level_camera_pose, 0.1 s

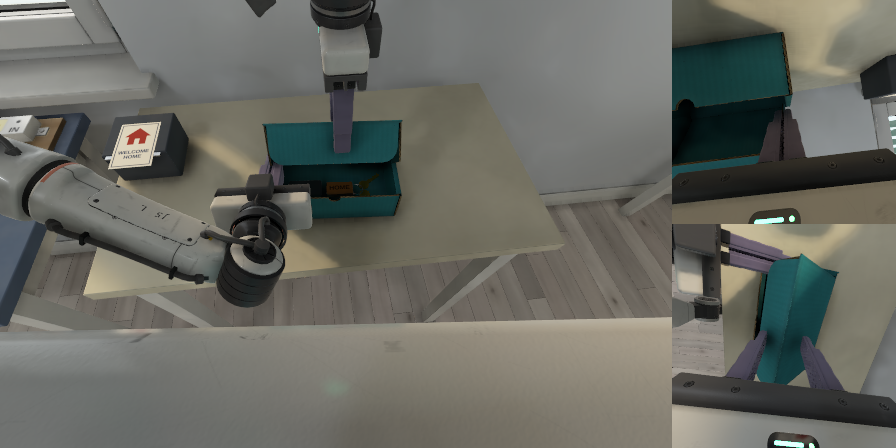R 6 338 364, 1 100 3, -9 -3 100, 56. L -107 410 359, -6 37 93, -100 0 -6, 2. Base. Head -1 60. Camera 506, 0 87 50, 100 0 0
R502585341501600503491497600056 L473603340494537593400500494002 B500500500 E500500

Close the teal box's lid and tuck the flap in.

R501587343500600499492501600056 L473603340494539592400499494000
